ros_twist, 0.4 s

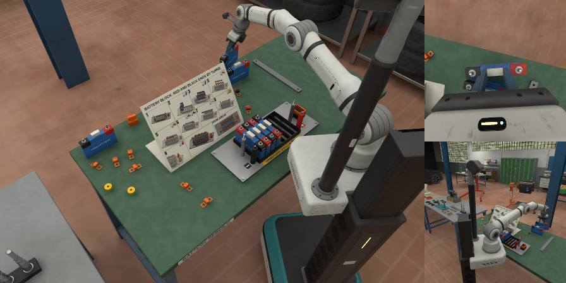R 782 369 151, 18 26 -95, 81 -58 0, 36. Base. Camera -640 568 1117, 65 -5 -76, -8 -100 -1

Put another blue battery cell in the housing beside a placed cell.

twist: {linear: {x: -0.057, y: -0.016, z: 0.264}, angular: {x: -0.03, y: 0.02, z: 0.17}}
gripper: {position: 0.026}
cmd_vel: {linear: {x: 0.000, y: 0.000}, angular: {z: 0.000}}
